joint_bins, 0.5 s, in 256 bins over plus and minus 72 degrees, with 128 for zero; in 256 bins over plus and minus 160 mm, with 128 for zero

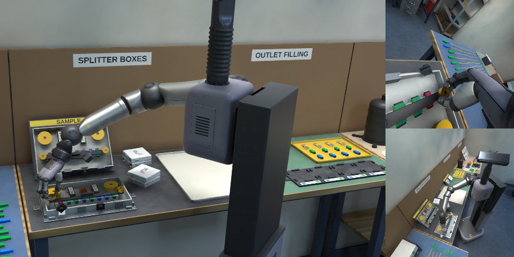R joints 79 2 70 58 115 35 142, 517 167 56, 0 0 -100, 17 99 0, 20, tips 12 21 104, 20 53 105, 5 53 105, -8 36 47. Torso joints 835. Base. Camera -515 1245 857, 42 -83 -36, -88 -47 6

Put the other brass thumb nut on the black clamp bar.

133 133 133 138 131 138 117 108 128 123 128 128 134 128 128 135 128 128 126 132 128 128 128 128
